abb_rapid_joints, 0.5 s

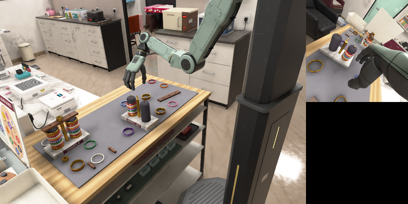R joints -6 22 84 39 -107 -86, 551 170 162, -1 1 -100, -23 97 1, 77, tips 20 8 149, 27 104 150, 5 104 150, -16 104 146. Torso joints 803. Base. Camera -454 750 723, 71 -48 -51, -59 -80 -7
MoveAbsJ [-5.7,21.6,84.4,39.4,-107.5,-85.8], vmax, fine, tool0;
g_MoveTo 76.8;
Set_thumb [19.5,8.0,148.7];
Set_index [27.1,104.1,150.5];
Set_middle [5.3,103.7,150.1];
Set_ring [-15.9,104.4,145.7];
Set_torso [802.6];
Set_base [0.0,0.0,0.0];

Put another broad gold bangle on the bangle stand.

MoveAbsJ [1.8,29.4,59.9,36.1,-98.7,-103.2], vmax, fine, tool0;
g_MoveTo 77.0;
Set_thumb [19.5,7.4,148.7];
Set_index [27.1,103.5,150.5];
Set_middle [5.4,103.2,150.1];
Set_ring [-15.9,104.6,145.7];
